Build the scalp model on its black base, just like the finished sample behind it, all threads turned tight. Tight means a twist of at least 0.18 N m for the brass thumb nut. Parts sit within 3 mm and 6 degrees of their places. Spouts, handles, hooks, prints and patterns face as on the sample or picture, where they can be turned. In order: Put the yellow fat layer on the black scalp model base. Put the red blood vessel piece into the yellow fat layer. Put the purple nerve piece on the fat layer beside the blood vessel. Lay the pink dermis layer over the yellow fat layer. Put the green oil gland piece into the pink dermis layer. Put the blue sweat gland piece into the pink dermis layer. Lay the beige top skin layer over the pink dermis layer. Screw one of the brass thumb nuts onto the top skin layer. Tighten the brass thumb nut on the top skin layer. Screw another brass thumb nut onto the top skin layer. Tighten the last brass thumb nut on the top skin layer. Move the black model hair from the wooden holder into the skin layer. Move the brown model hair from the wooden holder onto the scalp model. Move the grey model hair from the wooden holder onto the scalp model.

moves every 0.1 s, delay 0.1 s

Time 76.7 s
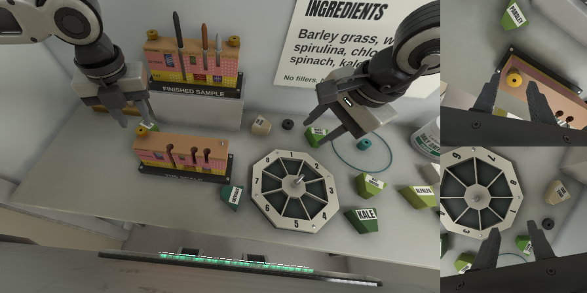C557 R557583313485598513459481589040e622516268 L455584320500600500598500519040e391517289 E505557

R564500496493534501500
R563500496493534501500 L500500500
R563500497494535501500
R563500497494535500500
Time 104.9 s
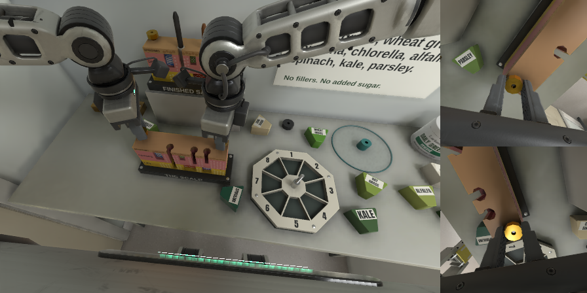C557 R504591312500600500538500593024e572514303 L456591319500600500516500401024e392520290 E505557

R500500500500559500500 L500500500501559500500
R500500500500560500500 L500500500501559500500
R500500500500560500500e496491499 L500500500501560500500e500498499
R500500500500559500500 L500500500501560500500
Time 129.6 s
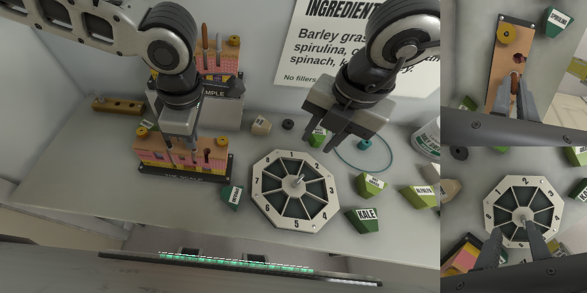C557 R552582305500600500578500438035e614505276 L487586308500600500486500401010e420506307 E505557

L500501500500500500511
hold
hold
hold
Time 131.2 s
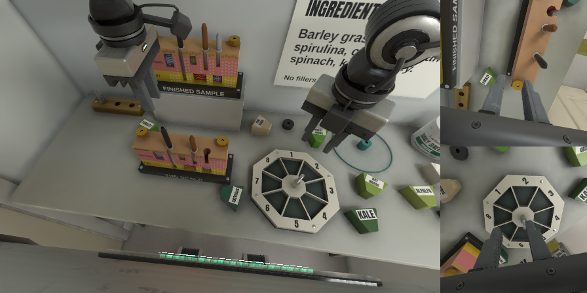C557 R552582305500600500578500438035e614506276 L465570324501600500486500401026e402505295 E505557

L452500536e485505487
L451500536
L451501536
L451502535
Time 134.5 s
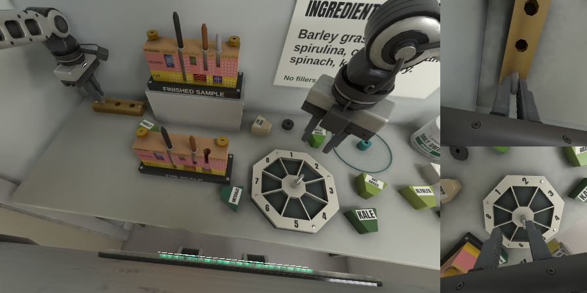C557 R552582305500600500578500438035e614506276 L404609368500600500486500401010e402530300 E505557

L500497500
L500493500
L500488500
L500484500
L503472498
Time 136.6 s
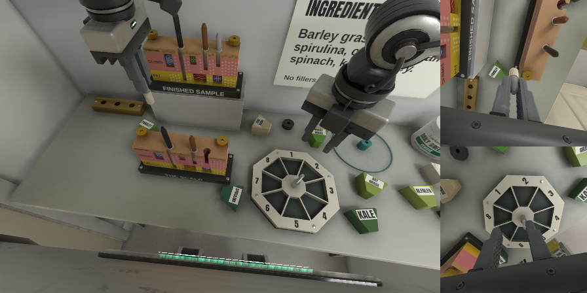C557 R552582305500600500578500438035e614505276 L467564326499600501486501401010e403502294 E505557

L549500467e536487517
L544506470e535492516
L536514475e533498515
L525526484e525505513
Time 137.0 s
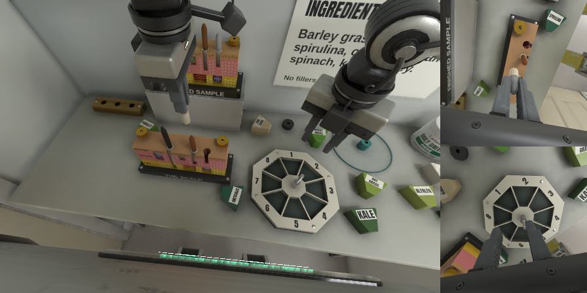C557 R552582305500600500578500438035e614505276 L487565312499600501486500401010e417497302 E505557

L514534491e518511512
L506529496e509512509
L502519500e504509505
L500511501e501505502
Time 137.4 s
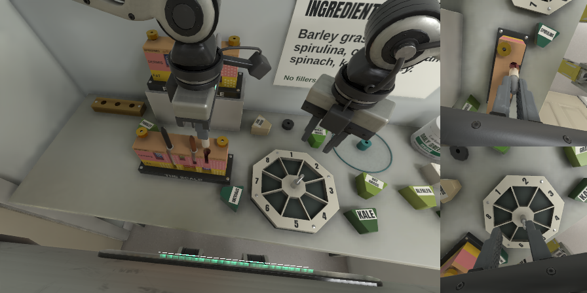C557 R552582305500600500578500438035e614506276 L495577307500600500486500401010e426500307 E505557

L499506500
hold
hold
L500500501
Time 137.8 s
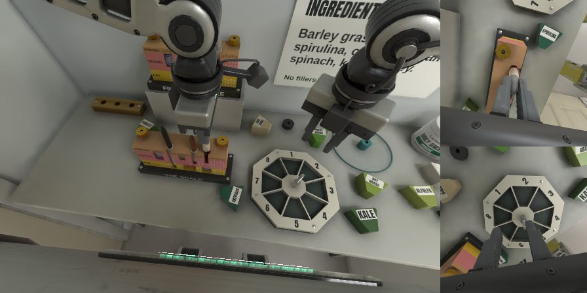C557 R552582305500600500578500438035e614505276 L495580307500600500486500401010e427501307 E505557

hold
hold
L500502500
L500505499
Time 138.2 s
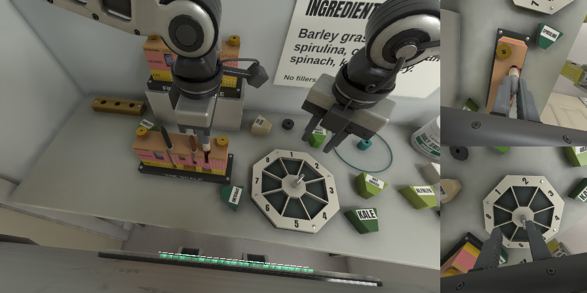C557 R552582305500600500578500438035e614505276 L495580307500600500486500401010e427501307 E505557

L500508499
L500510500
L500513500
L500515500
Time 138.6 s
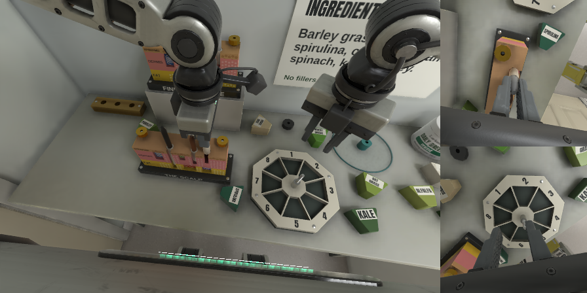C557 R552582305500600500578500438035e614505276 L495584307500600500486500401010e427503308 E505557

L500514500
L500512500
L500508500
L500505500
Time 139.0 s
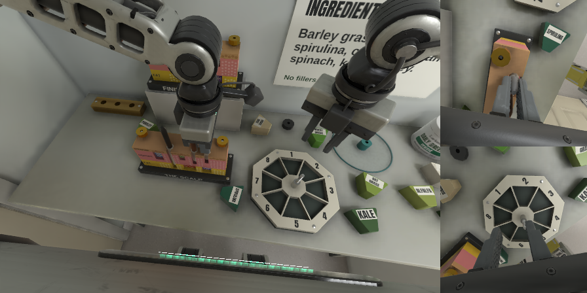C557 R552582305500600500578500438035e614505276 L495589307500600500486500401010e428506310 E505557

hold
hold
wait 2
L500501500500500500511
hold
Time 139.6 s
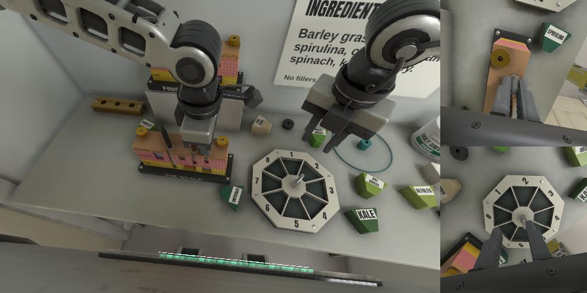C557 R552582305500600500578500438035e614505276 L495590307500600500486500401010e428507310 E505557

hold
hold
L500497500
L500491500
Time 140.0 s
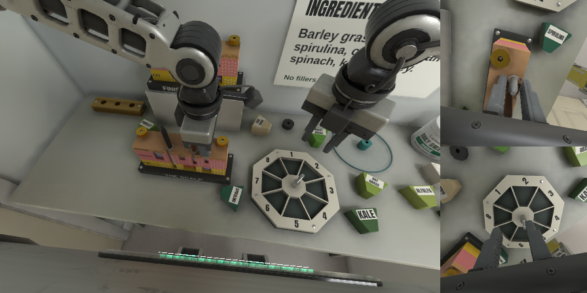C557 R552582305500600500578500438035e614505276 L495590307500600500486500401021e428507310 E505557

L500480501e496487495
L498468500e493481492
L492462501e485480488
L482465502
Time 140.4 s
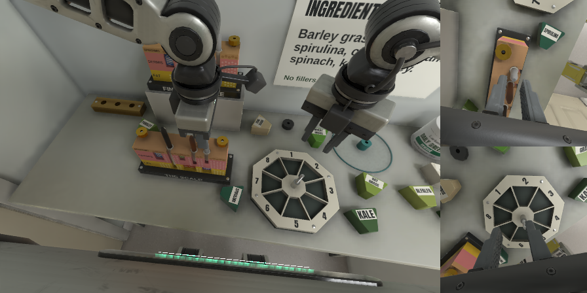C557 R552582305500600500578500438035e614506276 L494580307500600500486500401021e427503308 E505557

L469474504
L455485507
L446494508
L442499508e448512467
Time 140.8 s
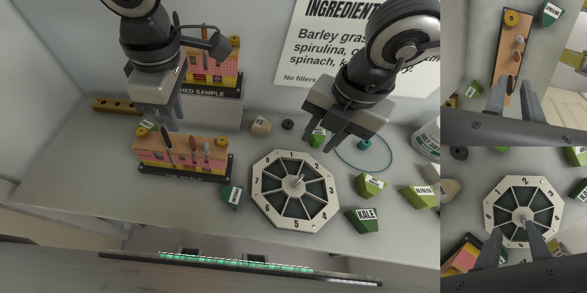C557 R552582305500600500578500438035e614505276 L479570309500600500486500401021e412499300 E505557

L441502508e452515463
L440505508e456520460
L443511508e463524462
L449522508e471525467
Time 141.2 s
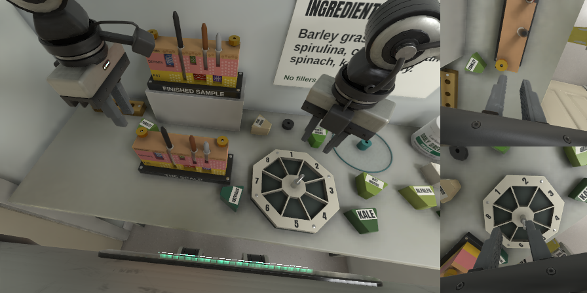C557 R552582305500600500578500438035e614505276 L453572313501600500486500401021e390506284 E505557

L459527507
L472523505
L484514502
L494507500
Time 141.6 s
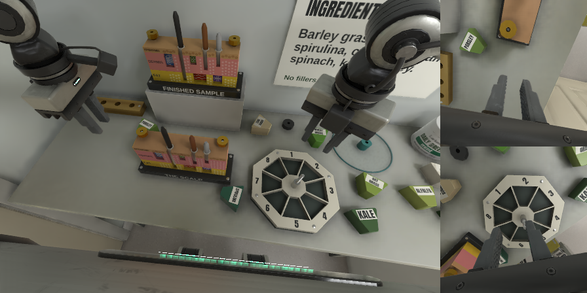C557 R552582305500600500578500438035e614505276 L438581315500600500486500401021e381516272 E505557

hold
hold
hold
hold
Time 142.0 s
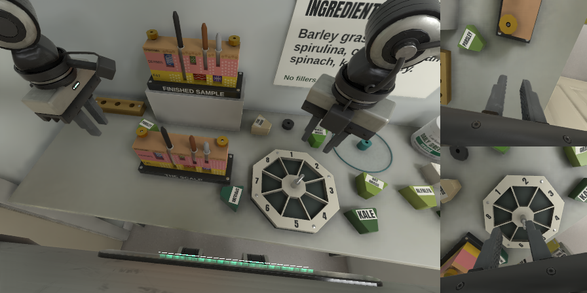C557 R552582305500600500578500438035e614505276 L437582315500600500486500401021e380517271 E505557

hold
hold
hold
hold
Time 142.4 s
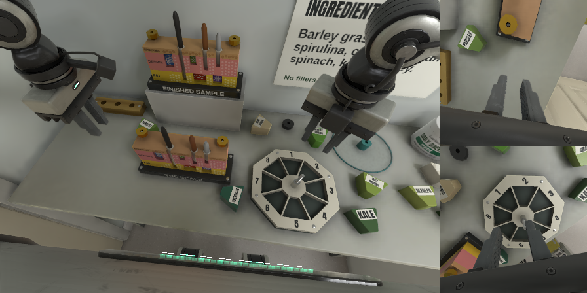C557 R552582305500600500578500438035e614505276 L437582315500600500486500401021e380517272 E505557

hold
hold
hold
hold
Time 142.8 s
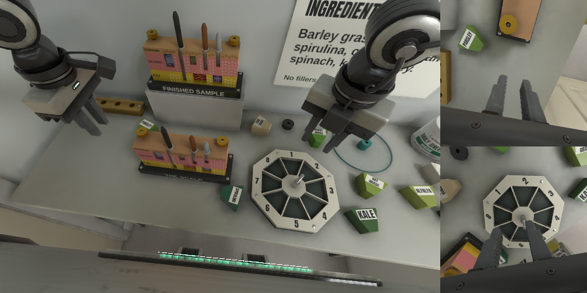C557 R552582305500600500578500438035e614505276 L437582315500600500486500401021e380517272 E505557

done
